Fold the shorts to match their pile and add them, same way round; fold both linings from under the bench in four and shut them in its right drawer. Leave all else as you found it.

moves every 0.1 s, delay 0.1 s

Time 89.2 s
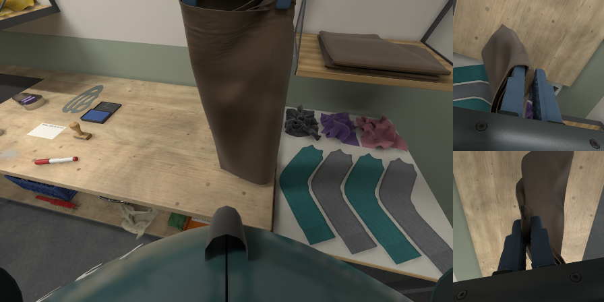C548 R520515341499597526501526403008e580489292 L484515341500597526499474597011e423489294 E500549

hold
hold
hold
hold
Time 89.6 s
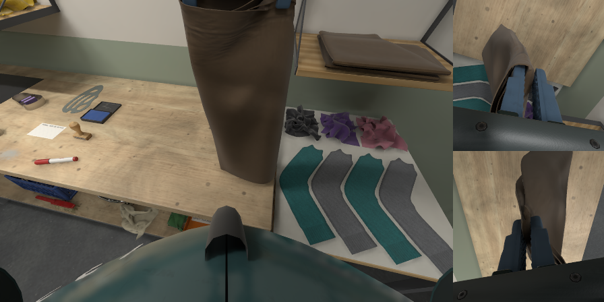C548 R520515341499597526501526403008e580489292 L484515341500597526499474597011e423489294 E500549

hold
hold
hold
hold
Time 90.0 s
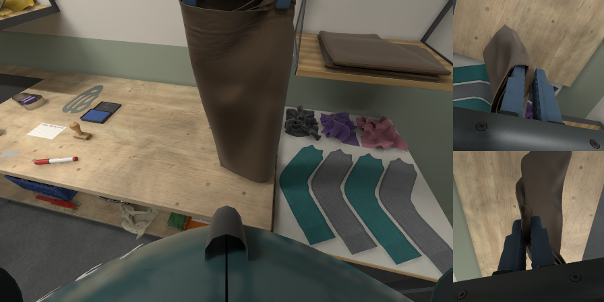C548 R520515341499597526501526403008e580489292 L484515341500597526499474597011e423489294 E500549

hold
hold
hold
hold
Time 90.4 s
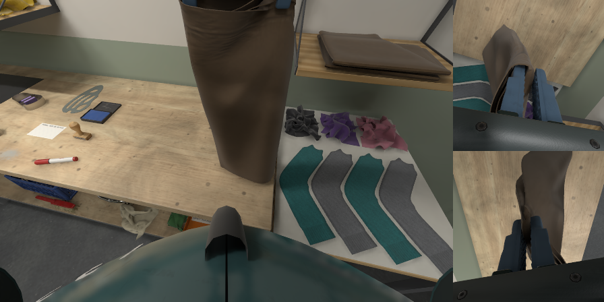C548 R520515341499597526501526403008e580489292 L484515341500597526499474597011e423489294 E500549

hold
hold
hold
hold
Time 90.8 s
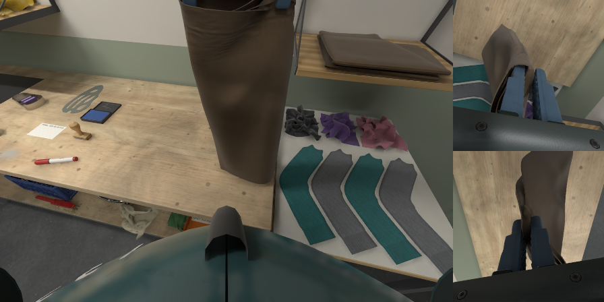C548 R520515341499597526501526403008e580489292 L484515341500597526499474597011e423489294 E500549

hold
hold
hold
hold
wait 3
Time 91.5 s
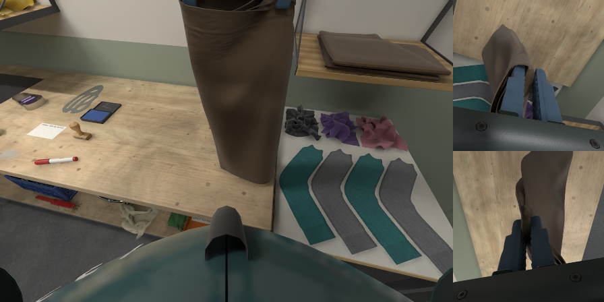C548 R520515341499597526501526403008e580489292 L484515341500597526499474597011e423489294 E500549

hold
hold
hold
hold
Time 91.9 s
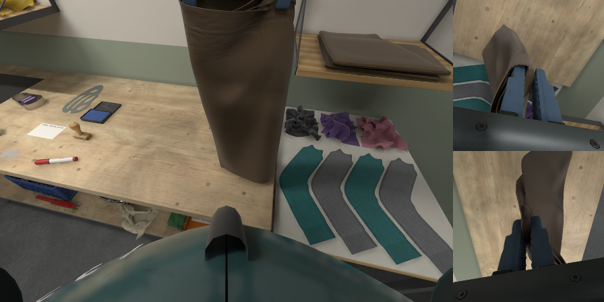C548 R520515341499597526501526403008e580489292 L484515341500597526499474597011e423489294 E500549

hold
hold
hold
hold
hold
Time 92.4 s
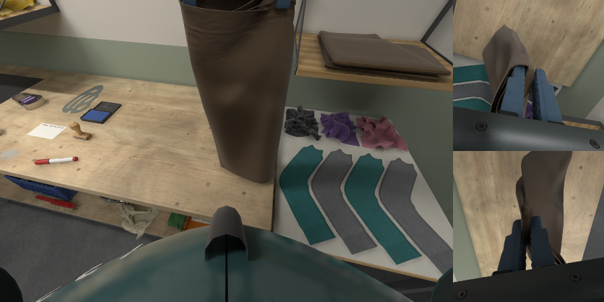C548 R520515341499597526501526403008e580489292 L484515341500597526499474597011e423489294 E500549

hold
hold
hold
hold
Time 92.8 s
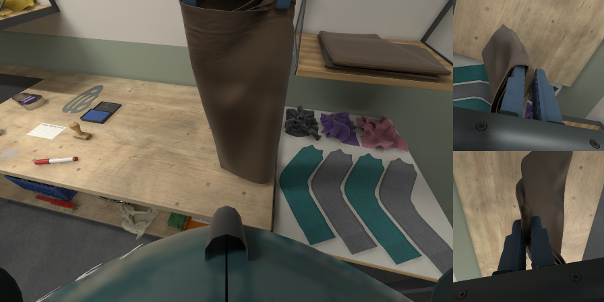C548 R520515341499597526501526403008e580489292 L484515341500597526499474597011e423489294 E500549

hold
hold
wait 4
R501496506504501501500 L501495507504501501500
R501493513508501502500 L502490513508501503500
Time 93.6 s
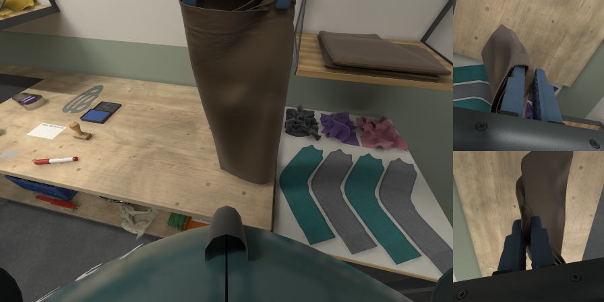C548 R520515341499597526501526403008e580489292 L484515341500597526499474597011e423489294 E500549

R502491516510500503500 L503487516510500504500
R503491516510500504500 L503487516510500503500
R503491516509501504500 L502488516510501503500
R502492516509501503500 L502488516510501503500
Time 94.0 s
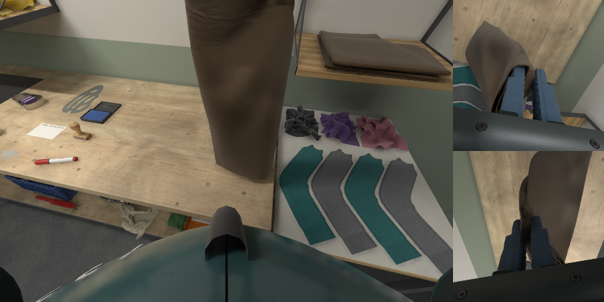C548 R521512348495592539498539408008e583490291 L485510348495592539501461592011e427487293 E500549

R502492516510500503500 L502487516509501503500
R502491516510500503500 L503487516509500504500
R502491516509501503500 L503488516510500504500
R502492515509501503500 L503489514509501503500
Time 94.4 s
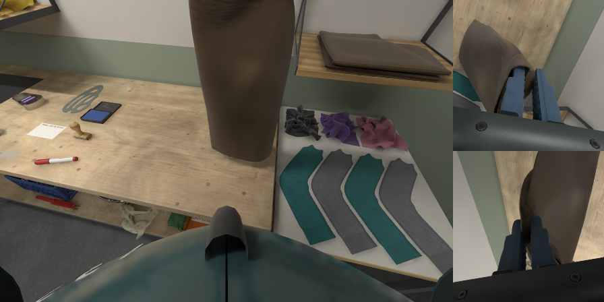C548 R522508355491585552496551414007e585490290 L486504355491585551505449586011e431485293 E500549

R501495509506500502500 L501492509506501501500
hold
hold
hold
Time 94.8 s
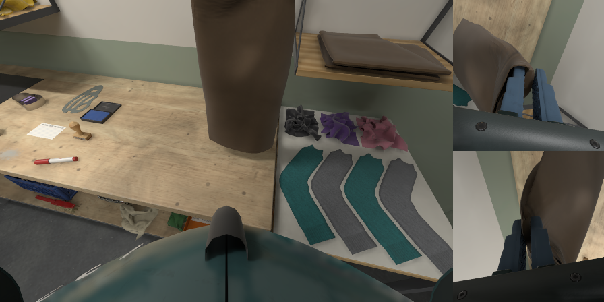C548 R523507359490581557494557418007e586491290 L487502358490581558506443582011e432485293 E500549

hold
hold
hold
B501503499
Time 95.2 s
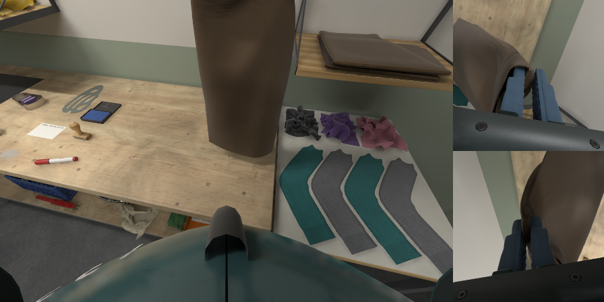C548 R523507359490581557494557418007e586491290 L487502358490581558506443582011e432485293 E500549

B501508497
R499499500 B502513494
B503517492
B504521491
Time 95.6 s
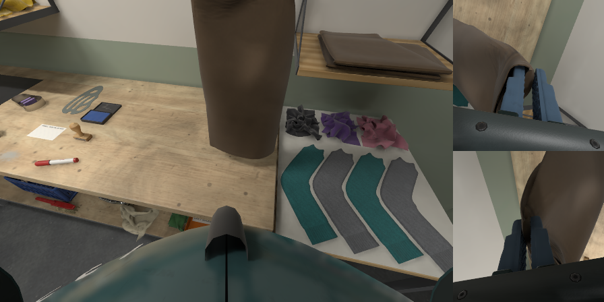C548 R523506358490581557494557418007e585491290 L487502358490581558506443582011e431485293 E500549

B504524490
B504527488
B505530487
B506533486
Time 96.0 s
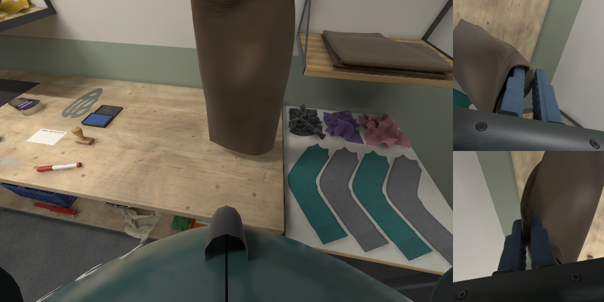C548 R523506358490581557494557418007e586491290 L487502358490581557506443582011e432485293 E500549

B506536484
B506537484
B507537484
B507537484
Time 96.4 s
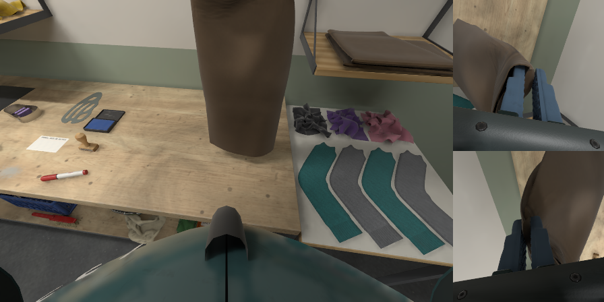C548 R523506358490581557494557418007e585491290 L487502358490581557506443582011e430485293 E500549

B507537483
B507537484
B506535485
B505533485
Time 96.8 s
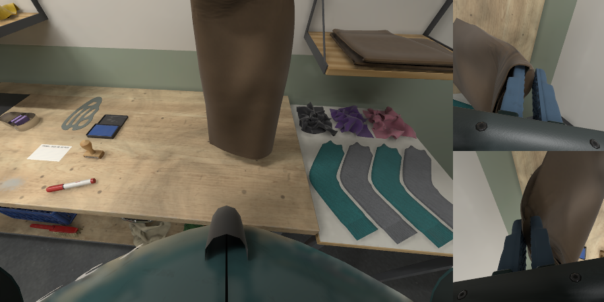C548 R523506358490581557494557418007e585491290 L487502358490581557506443582011e431485293 E500549

B505531486
B505529488
B505525489
B504521490
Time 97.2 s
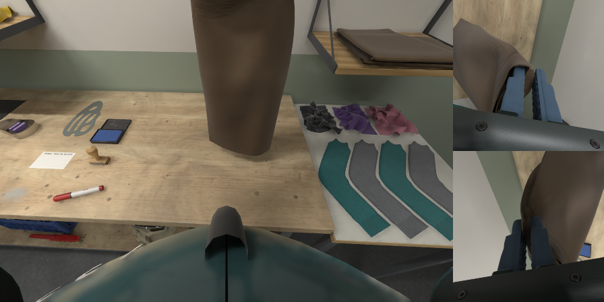C548 R523506358490581557494557418007e585491290 L487502358490581558506443582011e431485293 E500549

B503518492
B502514494
B501509496
B501504498
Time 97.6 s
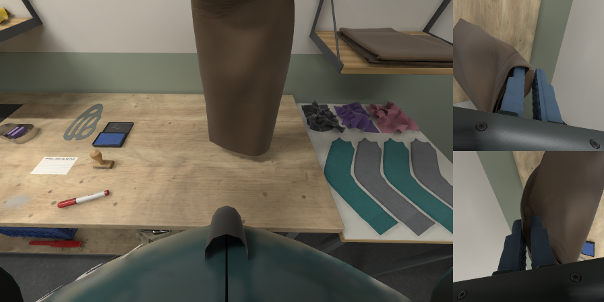C548 R523506358490581557494557418007e586491290 L487502358490581557506443582011e432485293 E500549

hold
hold
hold
hold
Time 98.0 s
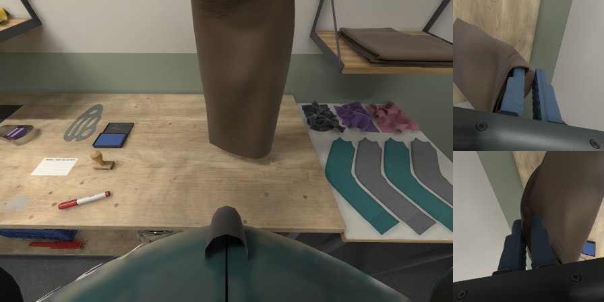C548 R523506358490581557494557418007e586491290 L487502358490581557506443582011e432485293 E500549

hold
hold
hold
hold
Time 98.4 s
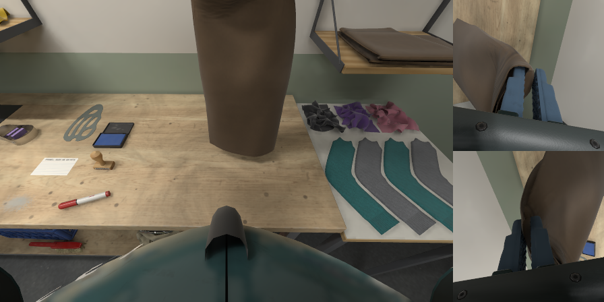C548 R523506358490581557494557418007e586491290 L487502358490581558506443582011e432485293 E500549

hold
hold
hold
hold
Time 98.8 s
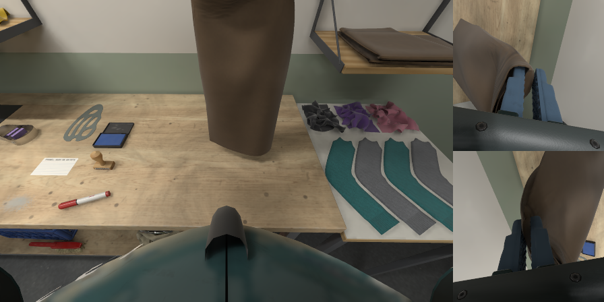C548 R523506358490581557494557418007e586491290 L487502358490581558506443582011e432485293 E500549

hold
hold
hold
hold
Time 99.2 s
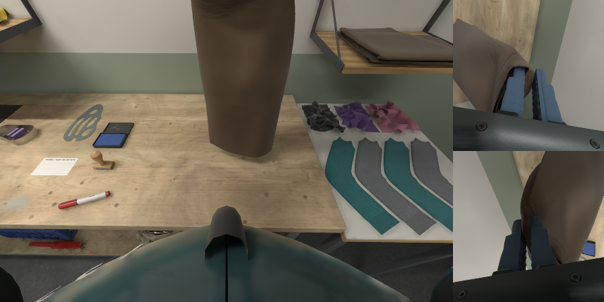C548 R523506358490581557494557418007e586491290 L487502358490581558506443582011e432485293 E500549

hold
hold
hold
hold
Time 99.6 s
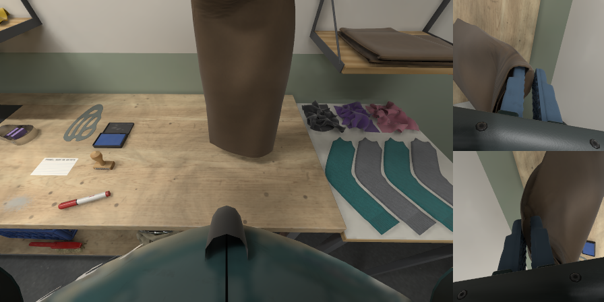C548 R523506358490581557494557418007e586491290 L487502358490581558506443582011e432485293 E500549

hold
R500507495498500500500 L500508495498500500500
R501514490496500499500 L500516490495499499500
R501517488494500499500 L500519488494499499500
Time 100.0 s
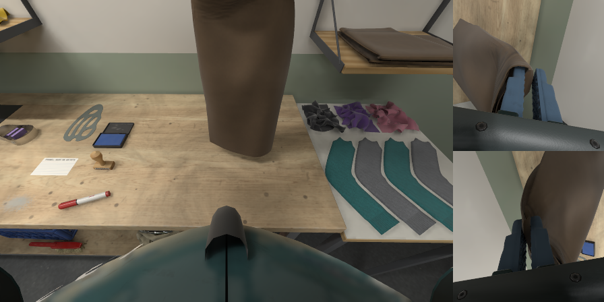C548 R523509357490583555495555417007e587491290 L487504357490582556506445583011e431486293 E500549

R501517488494500499500 L500518488494500499500
R500515486495500499500 L499517486495500499500
R499513484496500499500 L499515484495499499500
R498511483496499499500 L499514483496499498500
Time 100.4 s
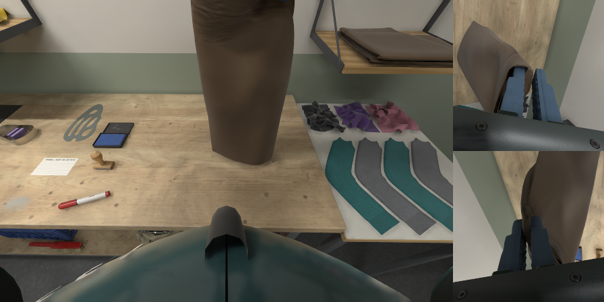C548 R523516351491587549496548413007e589493290 L487512351491587549505451587011e427488294 E500549

R499511483496499498500 L498514484496500498500
R499512484496500498500 L498514484496500498500e490501498
R499512484496500499500 L498514484496499499500
R499512484496500499500 L499514484496500499500
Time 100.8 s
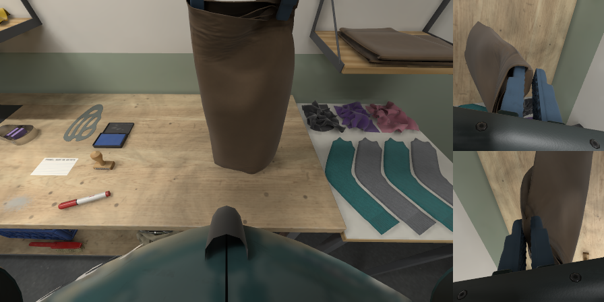C548 R522521344493590544498544410007e591494290 L486518344493590544503456590011e423489294 E500549

R499513484497500499500 L499514484497500499500
R499513484497500499500 L498515484497500499500
R499513484497500499500 L499515484497500499500
R499513484497500499500 L499515484497500498500
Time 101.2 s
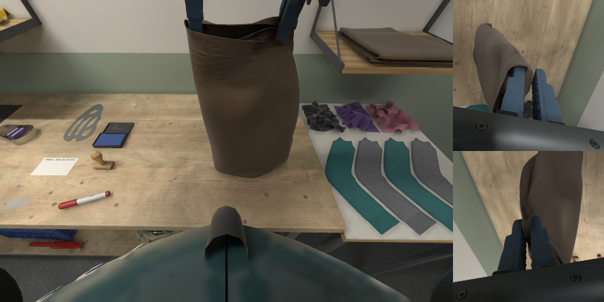C548 R522526338494591540498540408007e592494289 L486524338494591540502460592011e420491294 E500549

R499513484497500499500 L499515484497499499500
R499513484497500499500 L498515485497499499500
R499513484497500499500 L499515485497500499500
R499514484497500499500 L499515484497500499500
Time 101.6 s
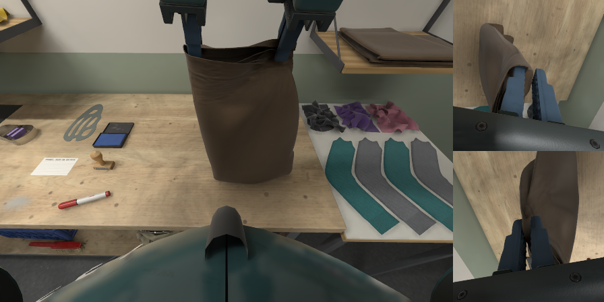C548 R521533331496593536499536407007e593495289 L485531330496593536501464593010e415493295 E500549

R499515484497499499500 L499516484497500499500
R499516484496499499500 L499518484497500499500e493503499
R499516484496500498500 L499518484496500499500
R499516484497500498500e500498499 L498517484497500499500
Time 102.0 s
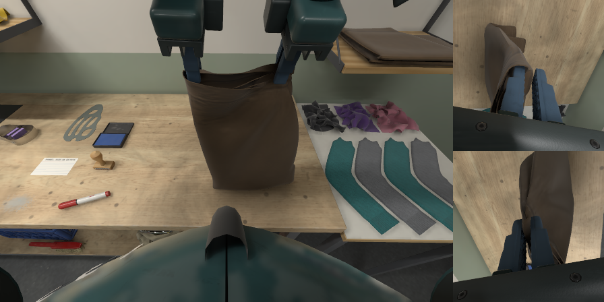C548 R521539325497595532500532405007e594496290 L485538324497595532500468595010e413495295 E500549

R499516484497500499500 L499518485497500498500
R499515484497500499500e500495497 L499518484497500498500
R500515485497500499500e498486490 L499516485497500499500
R500509491e498487491 L499510491
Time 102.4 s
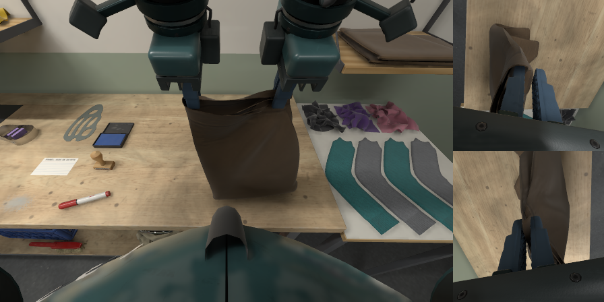C548 R520547317500596527501527404007e594494288 L484547317500596527499473596010e410498295 E500549

Re499495496
hold
R500500500
L500499500
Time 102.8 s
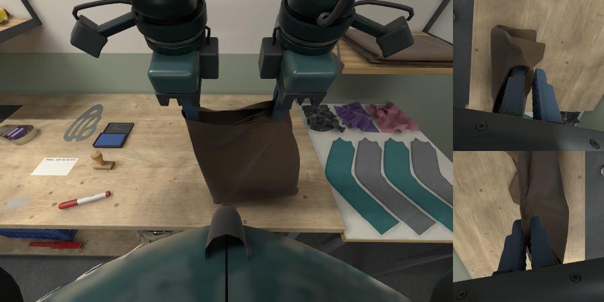C548 R520548316500597526501526403007e593492287 L484549315500597526499474597010e410498295 E500549

hold
hold
L500499500
hold
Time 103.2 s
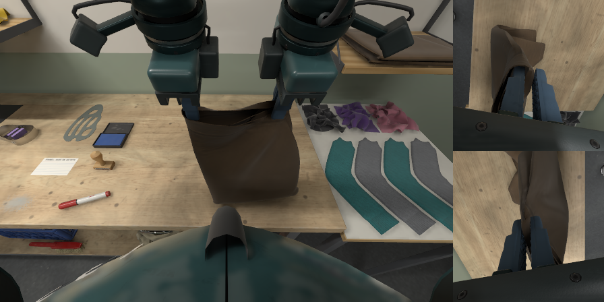C548 R520548315500596526501526404007e593492287 L484548315500597526499474597010e410498295 E500549

hold
hold
hold
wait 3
B495500500
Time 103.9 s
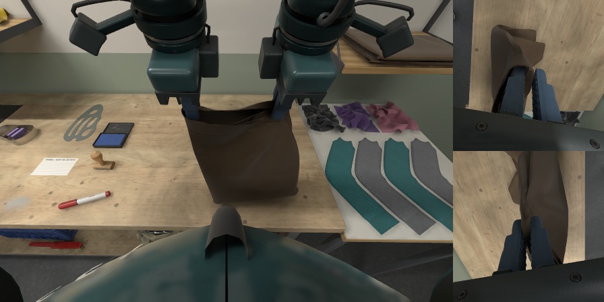C548 R520548315500596526501526404007e593492287 L484548315500597526499474597010e410498295 E500549

B483500500
B467500500
B454500500
B447500499
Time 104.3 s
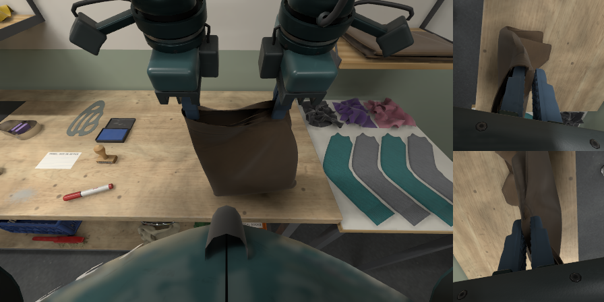C549 R520549315500597526501526403007e593492286 L484548315500597526499474597010e410498295 E500549

B449500499
B458500500
B472500500
hold
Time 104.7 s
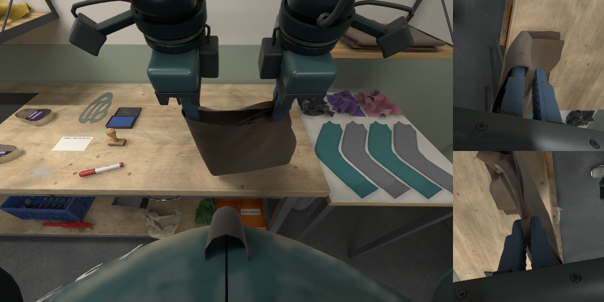C548 R520548316500596527501527404007e593492288 L484548315500596527499473596010e410498296 E500549

hold
hold
hold
hold
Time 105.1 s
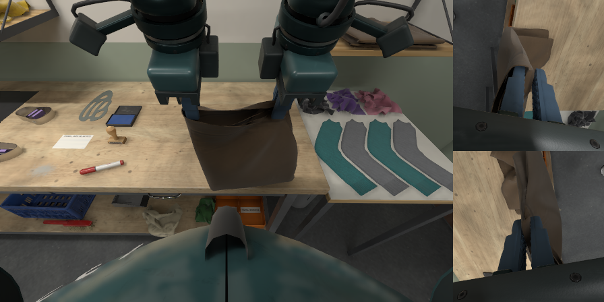C549 R520549315500597526501526403007e593492286 L484548315500597526499474597010e410498295 E500549

hold
hold
hold
hold
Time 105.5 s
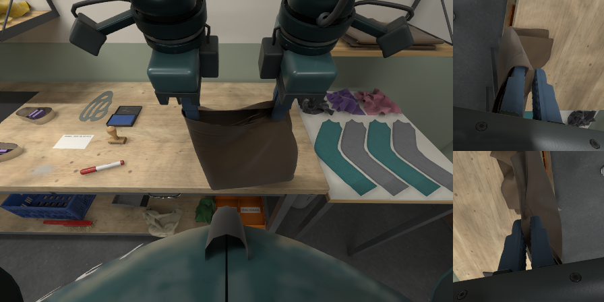C548 R520548315500597526501526403007e593492286 L484548315500597526499474597010e410498295 E500549

hold
hold
hold
hold
hold
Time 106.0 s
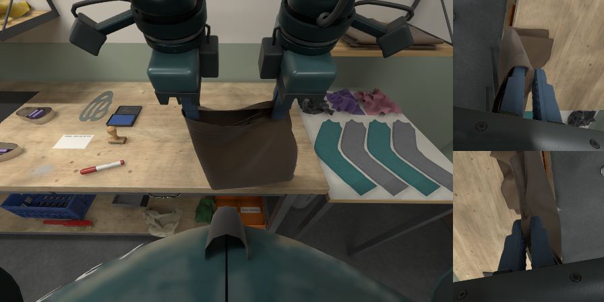C548 R520548315500596526501526404007e593492287 L484548315500597526499474597010e410498295 E500549

R500495510501500500500 L500495510501500500500
R500490521502500500500 L499491520502500500500
R500489525503500500500 L499490525503500500500
R500489525503500500500 L499489525503500500500
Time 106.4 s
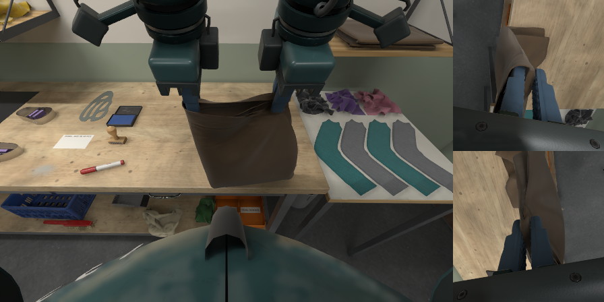C548 R520546320500596528501528404007e593493287 L484546319500596527499473596010e410498296 E500549

R501488524503500500500 L500489524503500500500
R501488524503500500500 L500489524503500500500
R501488524503500500500 L500489524503500500500
R500488524503500500500 L499489524503500500500e505496500
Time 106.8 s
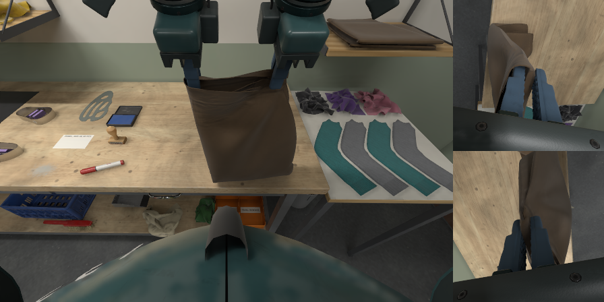C548 R521541332499595532501532405007e590493289 L484541331500595532499468595010e412499297 E500549

R500488522503500500500 L499489522503500500500
R500488521503500500500 L499488520504500500500
R500488520504500500500 L499488520504500500500
R500489520504500500500 L499488520503499500500
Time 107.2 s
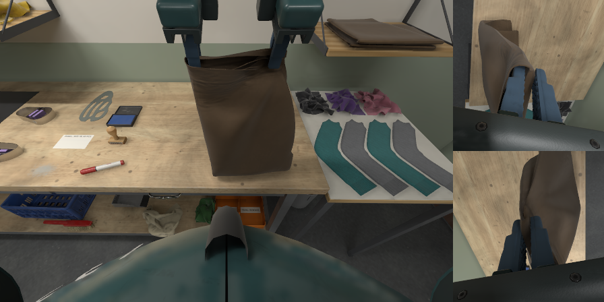C548 R521536341500593536501536407007e588493291 L483536341500593536499464593010e414497297 E500549

R500489520503500500500 L500489520503500500500
R501488520503500500500 L500489520503500500500
R500488520503500500500 L499489520503500500500
R500488518503500500500 L499489518503500500500
